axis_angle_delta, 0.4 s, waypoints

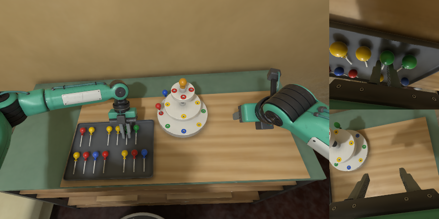R 612 -277 243, 41 14 -90, 33 -94 0, 70. L 518 164 29, -52 -19 -83, 34 -94 0, 14. Base. Camera 246 -153 763, 51 22 -83, 31 -95 -7

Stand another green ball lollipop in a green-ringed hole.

right position: 0.0 0.0 0.0
left position: -0.1 0.1 -0.1; gripper: 0.8
base: 0.0 0.0 0.0
